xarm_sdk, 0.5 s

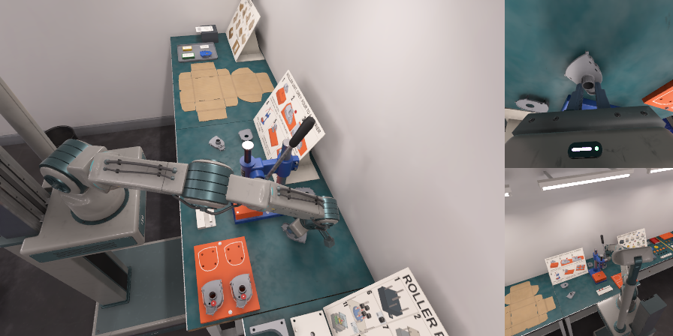R 655 -138 33, -17 30 -94, -87 -50 0, 22. Camera 398 -526 888, 16 62 -77, 98 -22 2
arm.set_servo_cartesian([655.0, -137.7, 33.5, 179.9, 20.3, -60.0])
arm.set_gripper_position(167)

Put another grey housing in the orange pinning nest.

arm.set_servo_cartesian([602.9, -156.8, 130.2, 168.4, 14.9, -88.5])
arm.set_gripper_position(0)
